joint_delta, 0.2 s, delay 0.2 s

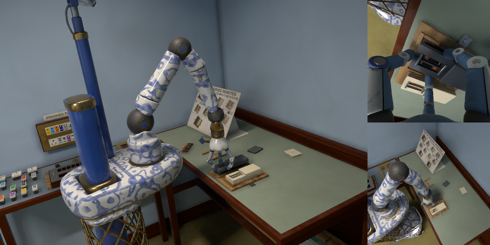R joints 9 33 -10 133 21 15 -31, 371 -105 52, 0 0 -100, 99 -12 0, 59, tips 0 -37 146, 33 19 146, -32 19 146. Torso joints 584. Base. Camera -424 -1153 760, 48 81 -34, 83 -55 -13

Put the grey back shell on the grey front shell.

R516513515495506492492485t500506499i488496497m512495497 B500500500
